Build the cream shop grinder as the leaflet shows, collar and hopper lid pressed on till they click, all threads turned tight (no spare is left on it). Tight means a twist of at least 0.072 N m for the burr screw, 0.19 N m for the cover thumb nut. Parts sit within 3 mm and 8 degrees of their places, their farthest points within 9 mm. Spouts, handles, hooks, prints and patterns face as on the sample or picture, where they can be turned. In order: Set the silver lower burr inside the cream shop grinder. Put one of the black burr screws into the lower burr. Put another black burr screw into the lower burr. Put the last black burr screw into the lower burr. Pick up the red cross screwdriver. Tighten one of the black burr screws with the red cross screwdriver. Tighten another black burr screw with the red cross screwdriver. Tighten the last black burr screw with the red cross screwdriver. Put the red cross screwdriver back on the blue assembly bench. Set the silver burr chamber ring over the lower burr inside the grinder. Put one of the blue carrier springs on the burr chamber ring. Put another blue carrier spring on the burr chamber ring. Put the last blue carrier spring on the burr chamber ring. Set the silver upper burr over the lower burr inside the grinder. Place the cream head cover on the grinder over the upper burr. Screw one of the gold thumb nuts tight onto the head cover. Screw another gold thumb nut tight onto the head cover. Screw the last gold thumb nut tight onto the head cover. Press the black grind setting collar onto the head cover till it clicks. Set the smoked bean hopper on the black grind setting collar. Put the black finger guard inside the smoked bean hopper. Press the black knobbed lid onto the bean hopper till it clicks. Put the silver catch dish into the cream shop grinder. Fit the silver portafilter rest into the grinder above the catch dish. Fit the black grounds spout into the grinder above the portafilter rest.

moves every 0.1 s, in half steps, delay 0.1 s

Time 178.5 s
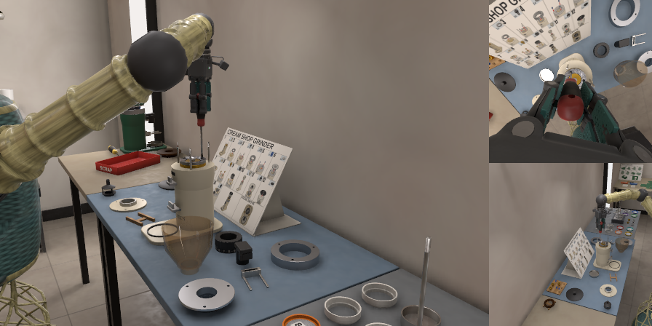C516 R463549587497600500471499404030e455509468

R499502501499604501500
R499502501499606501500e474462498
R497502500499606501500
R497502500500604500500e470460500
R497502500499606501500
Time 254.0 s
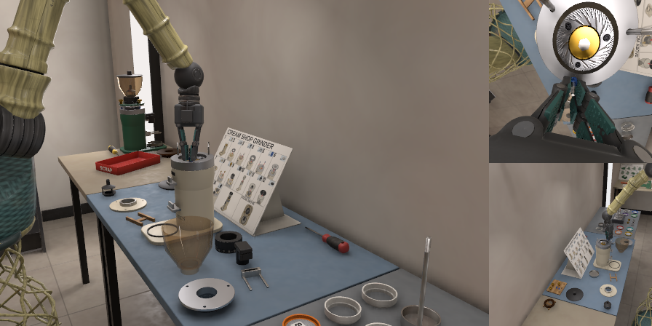C516 R456582565498598479600501496011e395430538

hold
R499494499
R499488499
R499478501
R499466501
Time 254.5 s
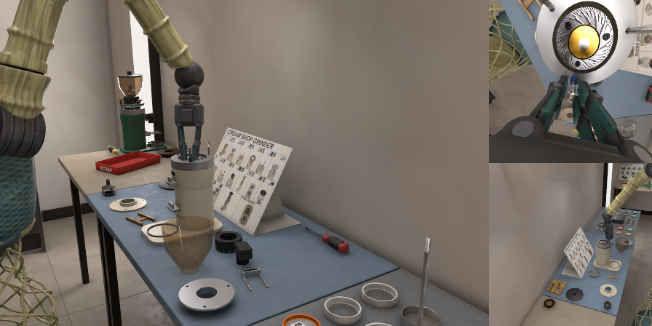C516 R456581564498598479600501495020e394429537

R500460500e476488476
R500458500e478488474
R500464500e481490480
R500476500e485494487
R499488501e493496493
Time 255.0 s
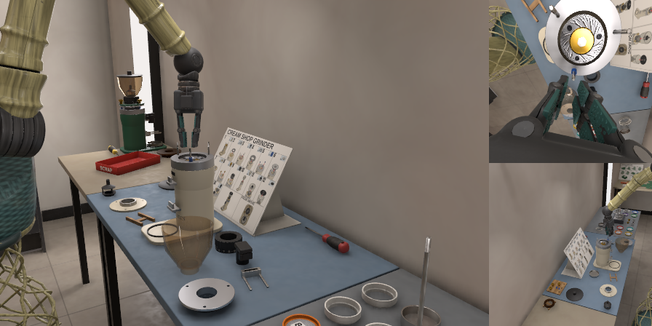C516 R456571565498598480600501496020e388426532

hold
hold
R500500500
hold
R496496507499498499500
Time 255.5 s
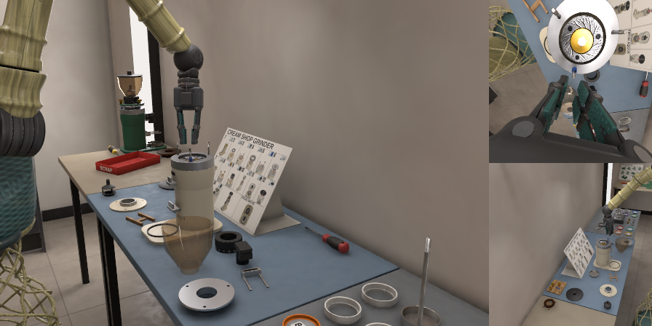C516 R456570565498598479600501496020e387426531

R493490523500494497500
R488484549500488497500
R482478573498482496500e477500528
R479482592497478494500e475504539
R478490602497476494500e478508551
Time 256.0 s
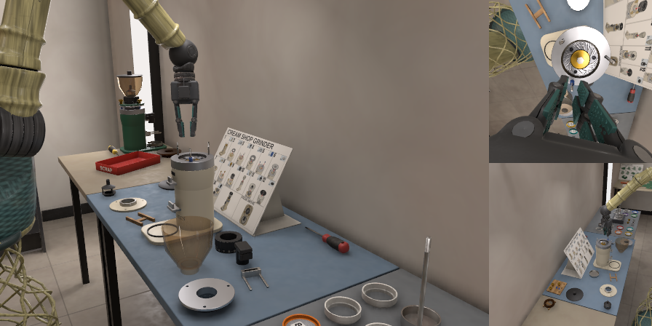C516 R453566575502598479600499505020e383426535

R481498607498476493500e483512560
R483504608497476494500e488516564
R484516607497476494500e493522570
R486528601497476494500e498528574
R489540598497476494500e501534579
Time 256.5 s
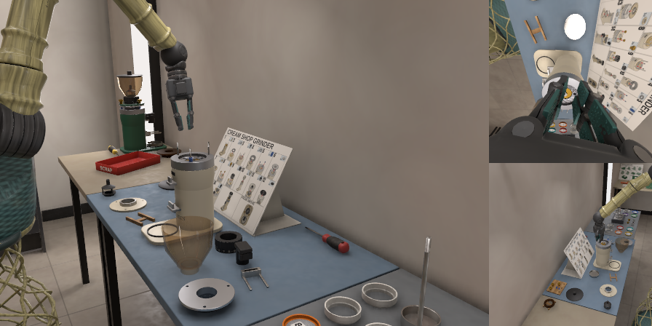C516 R448568607514596477595493530020e378430553

R492550595497478494500e505540583
R495556595495478493500e506546586
R497556592494478495500e504550585
R497558592496478496500e503554583
R499558591496480496500e520554573
